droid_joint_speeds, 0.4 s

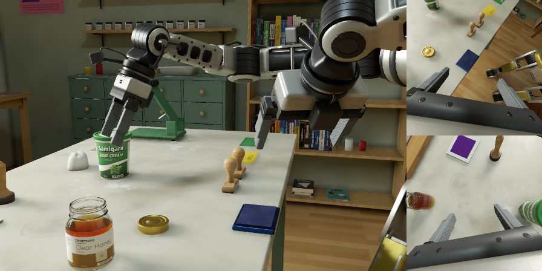R joints 82 47 -68 67 -111 79 23, 629 -367 151, 42 -4 -90, -9 -100 0, 88. L joints 110 24 -111 84 -31 61 -71, 442 -24 188, -25 -61 -76, -93 38 0, 110. Torso joints 349. Camera 863 429 325, -48 -85 -21, -87 49 -1

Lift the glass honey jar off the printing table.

[-0.02, -0.43, -0.07, 0.07, -0.21, -0.25, 0.16, 0.20, -0.62, 0.56, -0.10, 0.72, -0.08, -1.86, 0.28, 0.00, 0.008]
